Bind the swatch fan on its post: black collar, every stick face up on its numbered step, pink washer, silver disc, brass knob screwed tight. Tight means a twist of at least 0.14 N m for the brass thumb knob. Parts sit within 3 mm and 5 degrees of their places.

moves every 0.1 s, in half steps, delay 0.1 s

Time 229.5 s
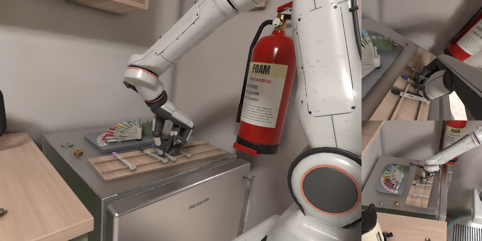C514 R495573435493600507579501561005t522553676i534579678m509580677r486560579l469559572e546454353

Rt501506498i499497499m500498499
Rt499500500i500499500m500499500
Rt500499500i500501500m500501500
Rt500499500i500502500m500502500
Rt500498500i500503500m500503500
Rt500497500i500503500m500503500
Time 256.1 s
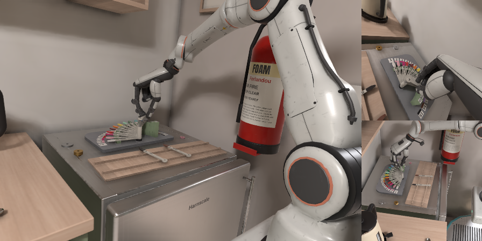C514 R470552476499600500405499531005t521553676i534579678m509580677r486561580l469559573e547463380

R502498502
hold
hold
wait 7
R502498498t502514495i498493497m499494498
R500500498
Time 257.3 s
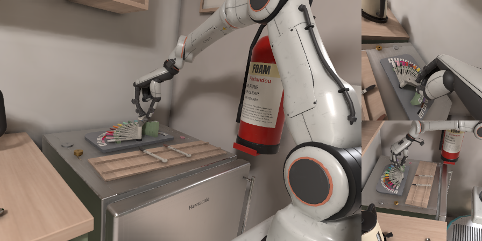C514 R470552476499600500405499531005t521553676i534579678m509580677r486561580l469559573e547464381

R500502498
R500504498
R500506498
R502510498
R502512498
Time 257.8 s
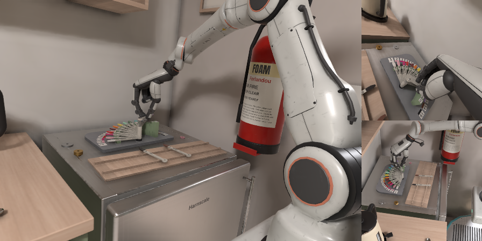C514 R470554476499600500405499531005t521553676i534579678m508580678r486561580l469559573e547464381

R502510498
R500510498
R500508498
R500504498
R502500498
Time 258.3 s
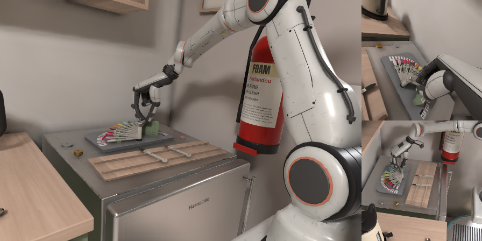C514 R470557476499600500405499531005t521553676i534579678m508580678r486561580l469559573e546464381

hold
hold
Rt501510497i499495498m500495498
Rt500503499i500498499m500498499
Rt500499500i500501500m500501500
Rt500499500i500501500m500502500
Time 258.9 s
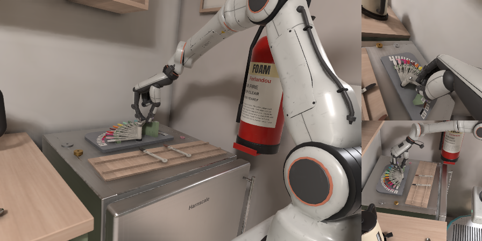C514 R470557476499600500405499531007t521552676i534580678m509580678r486561580l469559573e547464381

Rt500499500i500502500m500502500
Rt500498500i500503500m500502500
Rt500497500i500503500m500503500
Ri500503500r500499502l500499502
Rr500500505l500500504
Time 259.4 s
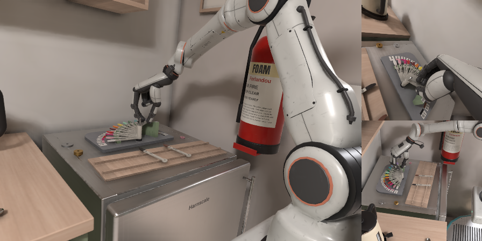C514 R470557476499600500405499531014t521549676i534584678m509585678r486561580l469559573e547464381

Rr500498505l500498504
Rr500497509l501497508
hold
Rt500499500r500501505l500501504
R500496500r500500503l501500503
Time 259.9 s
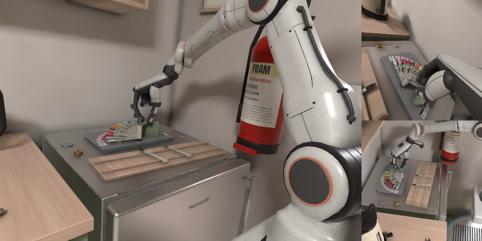C514 R470557476499600500405499531015t521548676i534585678m509585678r486558591l469556582e547464381

R500494500r500500503
R502484498r500499502
R504470496500498500500r500499501
R513448489500490500500
R525440479500478500500
